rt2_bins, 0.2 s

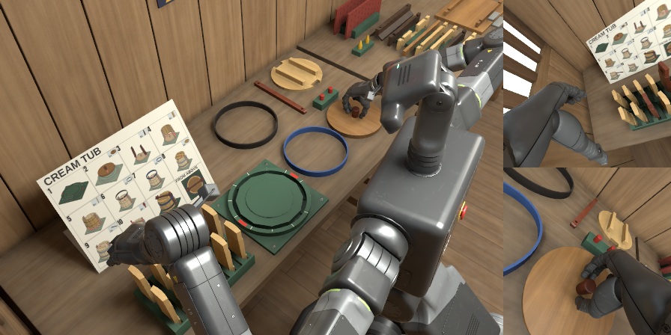R 326 -506 33, 0 0 -100, 98 -18 0, 33, tips 15 23 124, 24 70 125, 6 72 125, -10 40 66, -21 39 60. L 351 431 384, 0 0 -100, -100 0 0, 96, tips 15 12 123, 21 -106 124, 4 -106 125, -13 -107 122, -28 -104 102. Base. Camera -66 707 1146, 38 -55 -74, -85 -53 -4

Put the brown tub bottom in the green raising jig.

0 128 128 128 128 128 128 186 128 130 128 128 125 128 128 126 128 128 128 128 128 128 128 128 128 128 128 128 128 0 128 128 128 128 128 128 128 128 128 128 128 128 128 128 128 128 128 128
